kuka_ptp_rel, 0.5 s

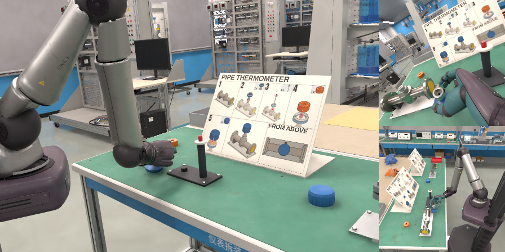R joints 30 46 18 135 112 56 -113, 408 144 866, -5 88 -47, 100 6 0, 50, tips 15 15 125, 23 79 126, 6 79 126, -10 40 66, -22 39 60. Torso joints 633. Base. Camera 190 -858 1214, 31 92 -26, 94 -34 -8

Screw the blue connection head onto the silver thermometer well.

PTP_REL {A1 -0.07, A2 0.05, A3 0.06, A4 0.03, A5 0.17, A6 -0.01, A7 -0.13}
GRIP(25.8)
SET_thumb({thumb_x -0.1, thumb_y 13.6, thumb_z 0.0})
SET_index({index_x 0.0, index_y -13.1, index_z 0.0})
SET_middle({middle_x 0.0, middle_y -13.0, middle_z 0.0})
